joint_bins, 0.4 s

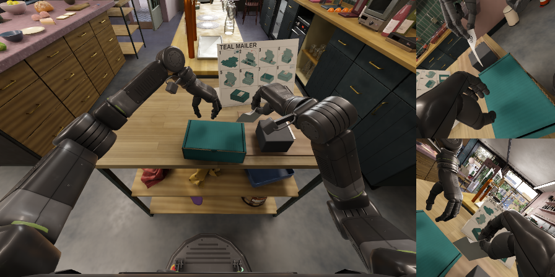R joints 33 29 -17 134 26 -83 23, 480 -157 1075, 49 14 -86, 82 26 51, 0, tips 15 43 123, 23 52 125, 6 53 124, -11 43 56, -22 42 51. L joints 74 15 -56 67 90 -83 -47, 536 7 996, 0 0 -100, 4 100 0, 36, tips 15 -21 124, 21 -72 126, 4 -73 125, -12 -73 122, -27 -75 110. Torso joints 313. Base. Head 0 49. Camera 83 -1 1400, 64 0 -77, 0 -100 0

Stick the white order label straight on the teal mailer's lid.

130 86 64 131 4 95 166 0 128 128 128 128 128 128 128 128 128 128 128 128 128 128 128 130 122 127 120 126 129 128 96 128 128 128 128 128 128 128 128 128 128 128 128 128 128 128 128 128 128 128 128 128
